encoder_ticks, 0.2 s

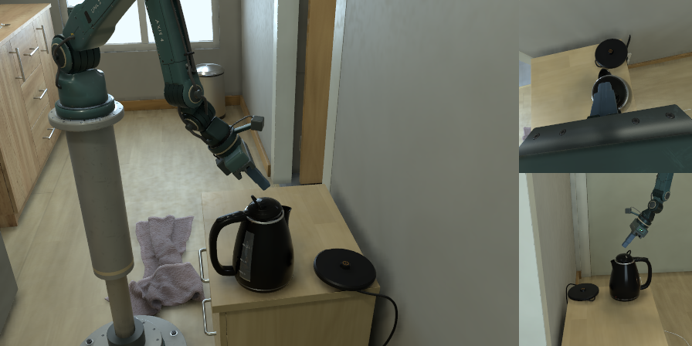R joints 48 48 124 -29 -17 129, 399 -246 263, 61 1 -79, 2 -100 0, 0. Camera 232 -1162 793, 15 87 -48, 99 -17 1
2593,2593,3462,1718,1855,3510,0

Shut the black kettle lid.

2575,2640,3429,1712,1829,3517,0
